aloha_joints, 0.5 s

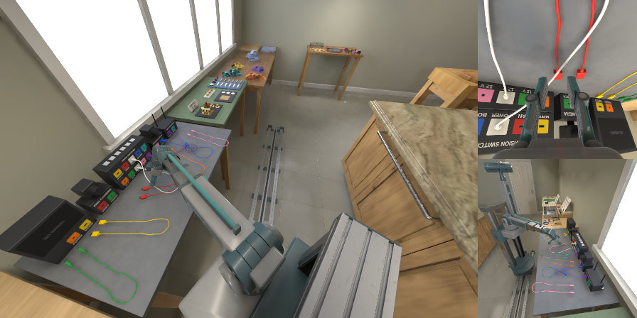R joints 7 86 73 73 27 -72 -65, 720 19 69, 30 40 -87, -80 61 0, 31. Torso joints 655. Base. Camera 7 109 805, 45 -52 -73, -76 -65 0
[0.118, 1.507, 0.073, 0.073, 0.471, -1.255, -1.131, 0.32, 0.655, 0.000, 0.000, 0.000]

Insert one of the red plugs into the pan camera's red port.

[0.059, 1.524, 0.064, 0.064, 0.452, -1.258, -1.079, 0.32, 0.655, 0.000, 0.000, 0.001]
